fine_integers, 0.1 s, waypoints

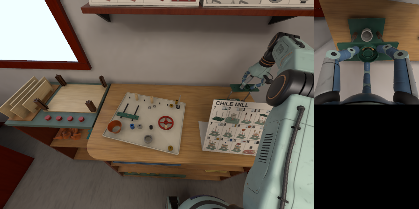R 619 -280 210, 5 2 -100, 45 89 4, 49, tips 0 -29 146, 30 18 146, -29 18 147. Base. Camera 47 214 701, 63 3 -77, 5 -100 0
61859,-27962,21036,7220,30069,495,4889,0,-2851,14576,2965,1836,14645,-2888,1783,14662,0,0,0

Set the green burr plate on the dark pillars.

61796,-27902,20531,7199,30015,522,3383,0,-1548,14079,378,823,13549,-309,732,13658,0,-23,-2
